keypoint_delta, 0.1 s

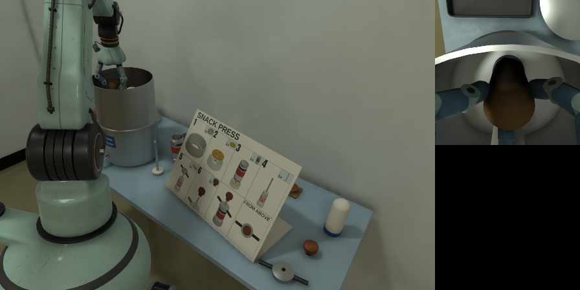R -364 443 1034, -6 100 4, 92 3 40, 41, tips 0 -27 145, 26 15 146, -26 14 145. Base. Camera 727, 2 56 83, 100 -4 0

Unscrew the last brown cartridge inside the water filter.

R500498501528502489472498515t500524488i467481479m533483480 B500500500
